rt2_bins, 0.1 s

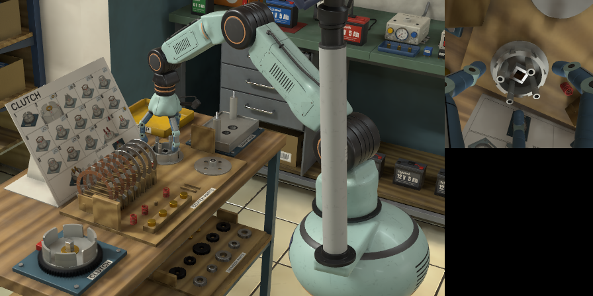R 577 -152 69, 1 0 -100, -1 100 0, 100, tips 0 -58 147, 50 29 147, -50 29 147. Base. Camera -481 1501 1049, 41 -79 -46, -88 -48 3

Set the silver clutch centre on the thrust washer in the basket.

0 128 129 123 128 128 128 75 128 128 128 128 128 128 128 128 128 128 128 128
